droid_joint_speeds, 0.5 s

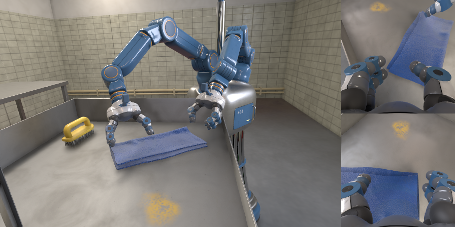R joints 81 37 1 71 49 50 -11, 265 -753 1013, 66 -10 -75, -20 -98 -4, 101, tips 0 -63 116, 15 61 118, -15 61 118. L joints -66 82 -10 58 43 18 43, 334 -506 1017, 14 -70 -70, -96 -27 8, 43, tips 0 33 116, 15 -32 117, -16 -32 118. Torso joints 253. Camera 812 -989 1275, -77 56 -32, 60 80 -4

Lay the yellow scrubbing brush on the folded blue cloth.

[0.15, -0.18, -0.05, 0.15, 0.09, -0.02, 0.04, 0.12, 0.000, 0.000, 0.000, 0.000, 0.000, 0.000, 0.000, 0.000, 0.000, -0.35, -0.44, -0.41, 0.68, -0.01, -0.05, 0.36, 0.63, 0.000, 0.000, 0.000, 0.000, 0.000, 0.000, 0.000, 0.000, 0.000, 0.000]
